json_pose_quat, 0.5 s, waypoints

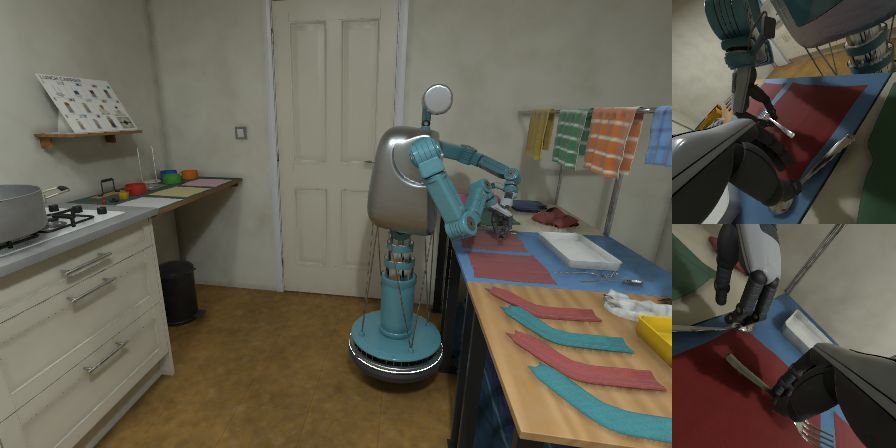R 429 -8 823, 0 0 -100, 100 0 0, 2, tips 14 36 125, 20 53 126, 4 53 125. L 473 137 835, 0 0 -100, 27 96 0, 23, tips 15 -28 124, 21 -65 125, 4 -65 125. Base. Camera 2 -1649 1322, -18 94 -29, 98 18 0
{"right": {"position": [0.429, -0.008, 0.823], "rotation": [0.001, 0.707, 0.708, -0.001], "gripper": 0.002, "thumb": [0.014, 0.036, 0.125], "index": [0.020, 0.053, 0.126], "middle": [0.004, 0.053, 0.125]}, "left": {"position": [0.473, 0.137, 0.835], "rotation": [0.001, -0.136, -0.991, -0.001], "gripper": 0.023, "thumb": [0.015, -0.028, 0.124], "index": [0.021, -0.065, 0.125], "middle": [0.004, -0.065, 0.125]}, "base": [0.000, 0.000, 0.000]}

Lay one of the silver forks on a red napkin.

{"right": {"position": [0.428, 0.005, 0.817], "rotation": [0.001, 0.706, 0.708, 0.000], "gripper": 0.000, "thumb": [0.015, 0.053, 0.119], "index": [0.020, 0.043, 0.122], "middle": [0.005, 0.047, 0.122]}, "left": {"position": [0.470, 0.136, 0.828], "rotation": [0.001, -0.171, -0.985, -0.001], "gripper": 0.022}}
